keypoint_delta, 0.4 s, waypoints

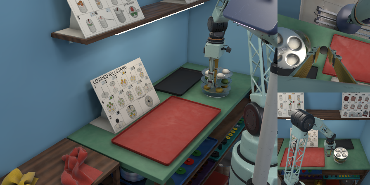R 407 749 1677, -1 100 -1, -48 -1 -88, 36. Camera 1715, -1 43 90, 100 2 0

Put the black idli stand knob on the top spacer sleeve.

R539437597483500500522501506
